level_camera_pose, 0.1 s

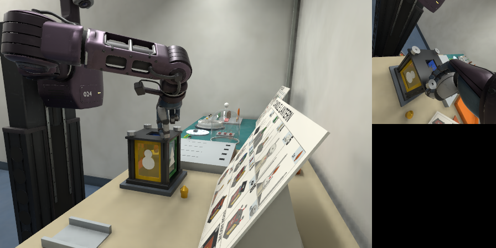R -54 151 609, 3 100 5, -25 -4 97, 21, tips 12 23 104, 20 56 105, 5 56 105, -9 34 55, -18 33 50. Base. Camera 287, 0 20 98, 100 -2 0
R487538402503600505475496597021t500500500i500500500m500500500r500500500l500500500 B500500500

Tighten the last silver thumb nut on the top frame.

R487538402504600505513495599006t501507498i500498499m500498499r500500499l500500499
